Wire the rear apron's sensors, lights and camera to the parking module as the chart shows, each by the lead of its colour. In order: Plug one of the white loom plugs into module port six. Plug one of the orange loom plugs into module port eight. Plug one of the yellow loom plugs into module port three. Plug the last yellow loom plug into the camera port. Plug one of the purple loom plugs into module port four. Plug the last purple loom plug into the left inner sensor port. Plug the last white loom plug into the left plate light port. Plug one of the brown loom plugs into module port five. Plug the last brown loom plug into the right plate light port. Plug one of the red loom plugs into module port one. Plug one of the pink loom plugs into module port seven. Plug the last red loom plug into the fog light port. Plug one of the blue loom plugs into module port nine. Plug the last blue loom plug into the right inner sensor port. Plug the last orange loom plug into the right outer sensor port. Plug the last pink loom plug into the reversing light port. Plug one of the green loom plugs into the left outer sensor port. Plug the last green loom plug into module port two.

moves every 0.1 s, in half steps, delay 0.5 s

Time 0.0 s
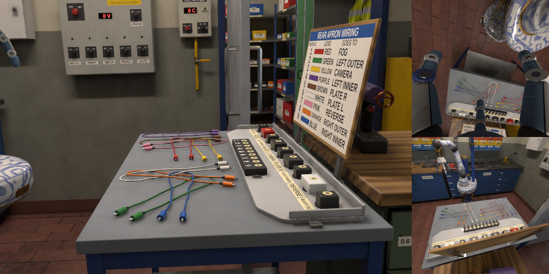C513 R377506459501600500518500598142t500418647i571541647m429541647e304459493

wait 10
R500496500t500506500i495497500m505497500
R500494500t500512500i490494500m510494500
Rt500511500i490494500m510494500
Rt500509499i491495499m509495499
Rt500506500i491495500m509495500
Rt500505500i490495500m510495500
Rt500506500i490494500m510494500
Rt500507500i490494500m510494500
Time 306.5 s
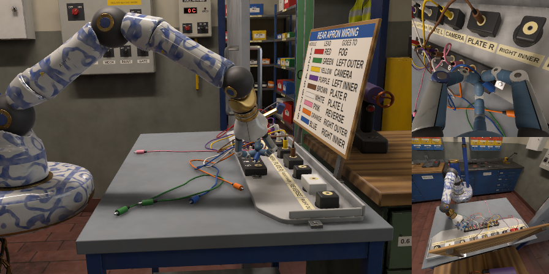C513 R535573506527582551488555417007t500489632i512504634m489504633e446489490

hold
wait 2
R504482505513500495500
R510466510526500486500i493499497
R515466513537500482500e500502464
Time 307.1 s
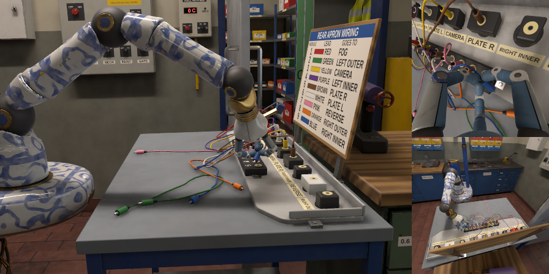C513 R535573506527582551488555417007t500489632i512504634m489504633e445489490

R521472519542500478500
R526484522538500480500i492499496
R525494520527500485500
R515500513516500491500
hold
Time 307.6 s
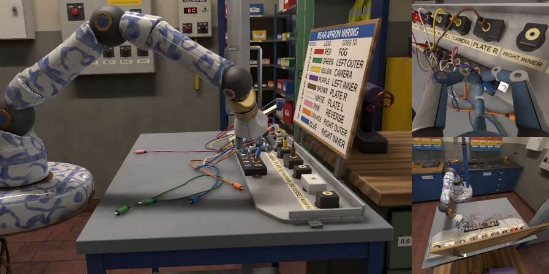C513 R537568508532573561492566425007t500489632i512504634m489504633e445488485

Ri493499496
hold
hold
R488516497
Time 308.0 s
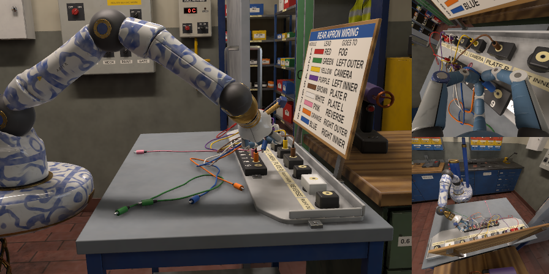C513 R542565513539553576502582442007t500489632i512504634m489504633e448493479

R479532495
R482532498
R491526503
R494524508
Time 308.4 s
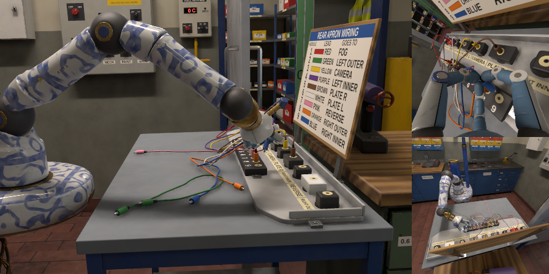C513 R542565513540551576502583444007t500489632i512504634m489504633e448493479

R493524510499500502500
R493514503492500504500
R495504494486500507500
R492498487478500511500m505500498
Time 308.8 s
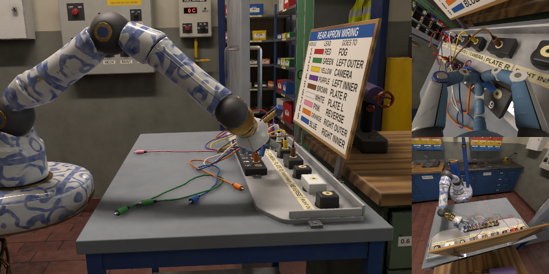C513 R539571513540551576502583444007t500489632i512504634m489504633e448493478

R492496480473500515500
R491496477470500516500
R492498476470500516500t500501500
R492500476470500516500
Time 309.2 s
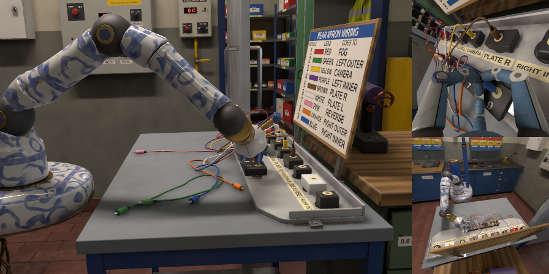C513 R538575514539554574501581441007t500489632i512503634m490503633e448493480

R494502477474502514500i492500496
R496502488484502509500i492500496
hold
R498504499
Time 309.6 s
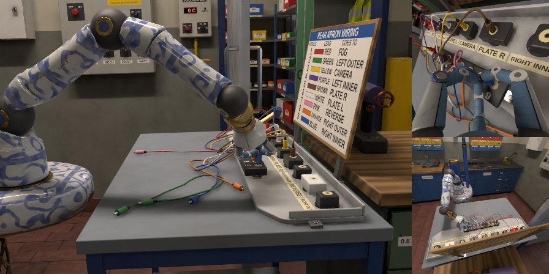C513 R536574510532571562493567426005t500489631i512502634m491501632e446489487

hold
hold
R500508500t500504498i493498496m502499498
R499512502t500507496i489495492m506496495
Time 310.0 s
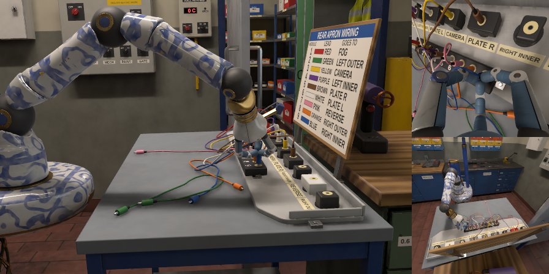C513 R535573506527582551488555417003t500488632i510504633m494503631e445489490

R496516502t500510493i485493488m510494492
R495520504t500510494
R497522508
R503522509
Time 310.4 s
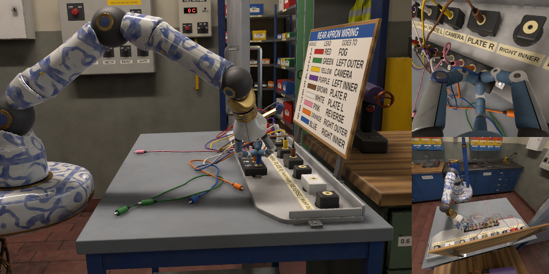C513 R535573506527582551488555417003t500488632i510504633m494503631e445489490

R507518505
R507518500
R507520497
R502520494
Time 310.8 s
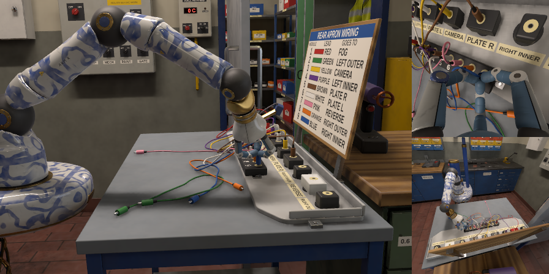C513 R534574506528582551488555417001t500488631i510504633m497501629e446489491

R498518496
R496518499
R498518503
R501518506
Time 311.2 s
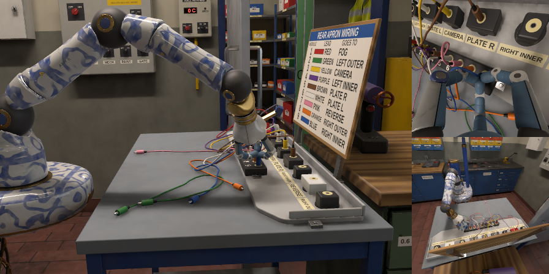C513 R535575507527582551489555417001t500488631i510504632m496501629e446490490

R502518504
R502518501
R503518499
hold
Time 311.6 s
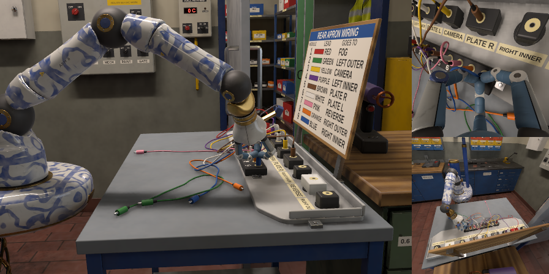C513 R534575506528582551489555417002t500487631i510503632m497501629e446489490

hold
R502508501t500509496i487495492m505498496
R502500501t500507497i489496494m503499498
R502498501t500506498i490496495m502500499
R502496501t500505498i491496495m502500499
Rt500501498i495498496m498502500
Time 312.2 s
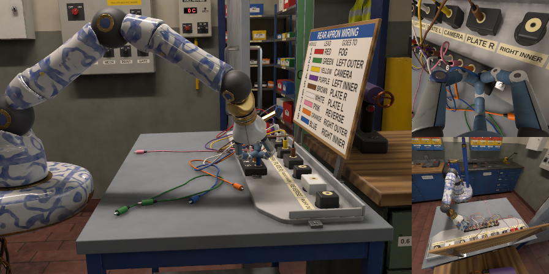C513 R535575507528582551489555417002t500487631i510503632m497501629e446489490

Rt500495499i502502498m492505501
R501500498t500491501i508505499m488507502
Ri509505500m489506502
Rt500493501i506504501m493504502
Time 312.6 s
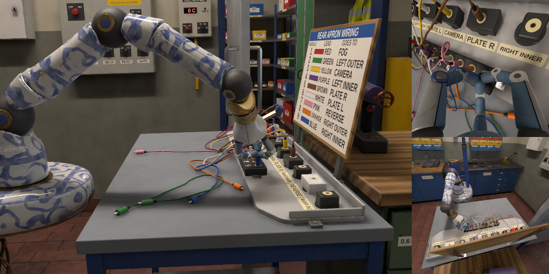C513 R535575507527582550488555417001t500489632i509505633m496502630e446489491

hold
hold
hold
Rt500499501
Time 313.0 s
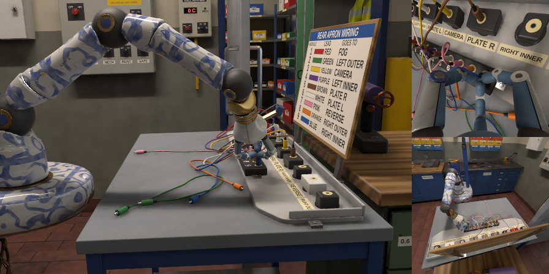C513 R535575507527582551488555417015t500483632i513508632m487507631e446489491

R497496498
R485480483
R469464464t500501500
R445460446500498500500t500502499
R429464434
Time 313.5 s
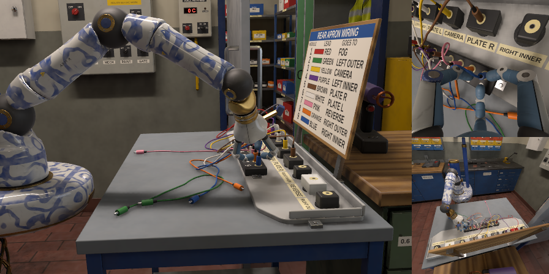C513 R535575507527582551488555417025t500478632i517510632m483510632e446489490

R424474434
R432484444t500501500
R461492469
R488498489
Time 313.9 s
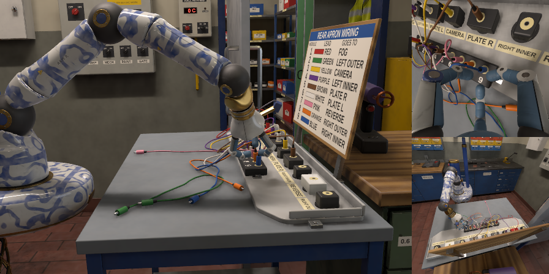C513 R530569501527582551488555417025t500478633i517510632m483510632e440482488

hold
hold
R472494481
R443488463497498501500
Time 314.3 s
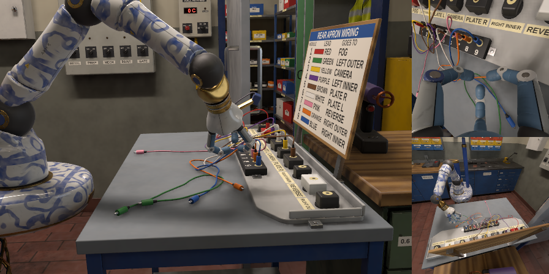C513 R515564488527582551488555417024t500480632i517510632m483510633e432475483

R421488453486488500500
R411498449470476501500
R404504449453462505500
R401508450444450508500
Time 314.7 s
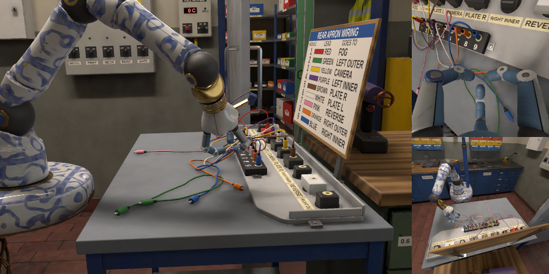C513 R514564488526582551489555417024t500480632i517510632m483510633e430474483

R403514451443446512500
R409518452450450517500
R418526456461460515500
R429534462475472512500
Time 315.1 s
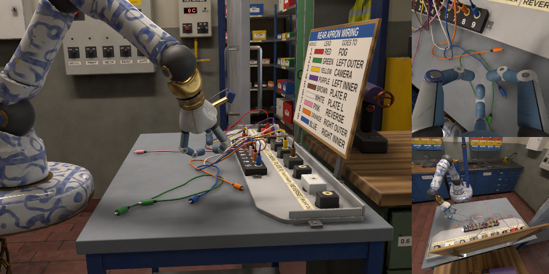C513 R497563477521589540499542409024t500480632i517510632m483510633e419466484

R450538473486486507500
R471538485
R487524494
hold
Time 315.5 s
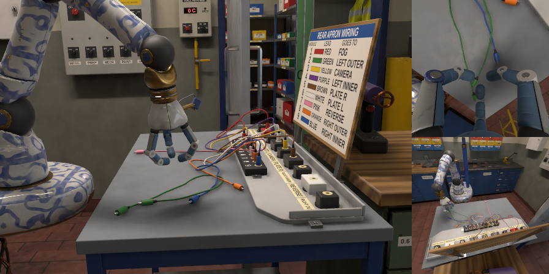C513 R476567465505600509532507405024t500480632i517510632m483510633e409461488

hold
hold
hold
hold
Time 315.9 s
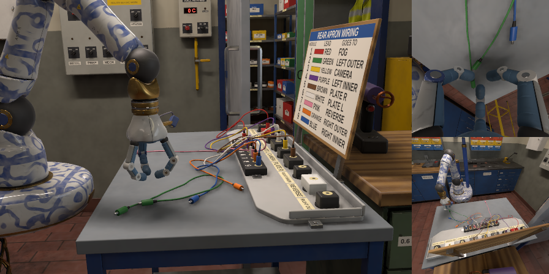C513 R466575460500600500540500408024t500480632i517510632m483510633e409461487

R501500498
hold
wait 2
R512524508500498500500
R523550513
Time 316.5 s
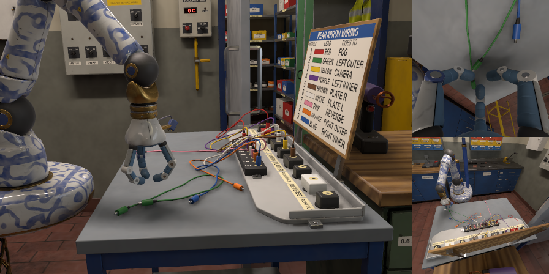C513 R466575460500600500540500408024t500480632i517510632m483510633e409461487

R524560511500498500500e556528509
R516558508500498500500
R510548507
R505534503
R500516500
